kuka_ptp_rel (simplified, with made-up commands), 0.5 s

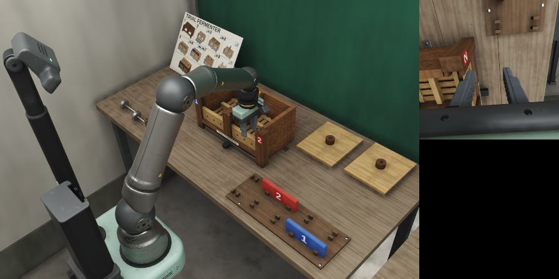R joints 8 25 17 95 -8 60 102, 561 48 207, 0 0 -100, -100 0 0, 39. Torso joints 504. Base. Camera -275 -809 1234, 45 60 -66, 74 -66 -9

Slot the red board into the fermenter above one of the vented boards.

PTP_REL {A1 9.05, A2 1.24, A3 -3.30, A4 7.79, A5 0.42, A6 -9.33, A7 -11.34}
